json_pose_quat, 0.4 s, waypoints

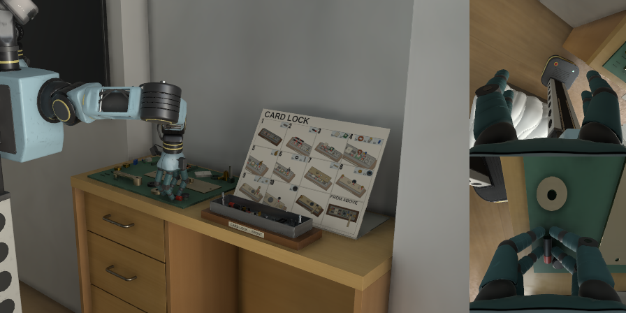R 332 -335 25, 1 9 -100, 99 -12 0, 5, tips 19 -11 130, 19 10 130, -19 13 131, -19 -14 131. L 299 301 257, 0 0 -100, 39 -92 0, 112, tips 19 66 131, 19 -66 131, -19 -66 131, -19 66 131. Base. Camera -967 -1399 613, 81 52 -27, 54 -84 0
{"right": {"position": [0.332, -0.335, 0.025], "rotation": [0.029, -0.748, -0.662, -0.034], "gripper": 0.005, "thumb": [0.019, -0.011, 0.130], "index": [0.019, 0.010, 0.130], "middle": [-0.019, 0.013, 0.131], "ring": [-0.019, -0.014, 0.131]}, "left": {"position": [0.299, 0.301, 0.257], "rotation": [0.000, -0.980, -0.198, -0.001], "gripper": 0.112, "thumb": [0.019, 0.066, 0.131], "index": [0.019, -0.066, 0.131], "middle": [-0.019, -0.066, 0.131], "ring": [-0.019, 0.066, 0.131]}, "base": [0.000, 0.000, 0.000]}

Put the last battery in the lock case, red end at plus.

{"right": {"position": [0.332, -0.334, 0.052], "middle": [-0.019, 0.011, 0.130], "ring": [-0.019, -0.012, 0.130]}}
